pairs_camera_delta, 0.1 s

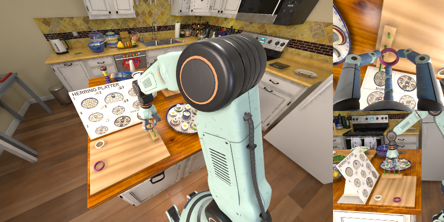R -98 78 649, 0 72 69, -98 14 -15, 43, tips 0 -28 146, 27 15 147, -25 15 146. Base. Camera 616, 0 -72 -70

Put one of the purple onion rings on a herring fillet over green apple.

position x=+33 y=-28 z=+27 rotation rx=+0.0 ry=+0.4 rz=+0.3 grip=-15 thumb thumb_x=+0 thumb_y=+4 thumb_z=-1 index index_x=-5 index_y=-3 index_z=-2 middle middle_x=+6 middle_y=-3 middle_z=-2 | base forward=+0 left=+0 turn_left=+0.0
